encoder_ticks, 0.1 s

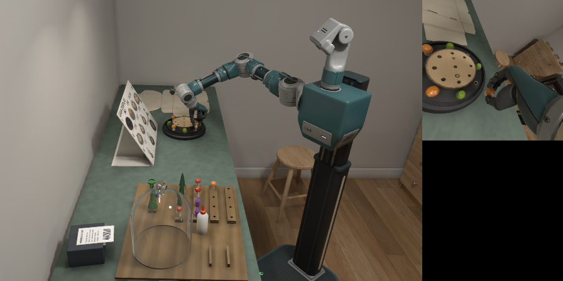R joints 75 103 -99 87 78 -100 154, 178 -648 101, -1 0 -100, -98 -19 0, 17, tips 15 30 124, 24 62 126, 7 63 125, -10 42 57, -22 41 52. Torso joints 713. Base. Camera 1236 729 965, -57 -67 -49, -78 62 6
2900,3219,919,3035,2935,915,3796,17,15,30,124,24,62,126,7,63,125,-10,42,57,-22,41,52,713,0,0,2048

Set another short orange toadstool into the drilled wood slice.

2887,3200,893,2914,2979,945,3773,3,16,37,123,23,59,125,6,60,124,-10,42,57,-21,41,52,713,0,0,2048
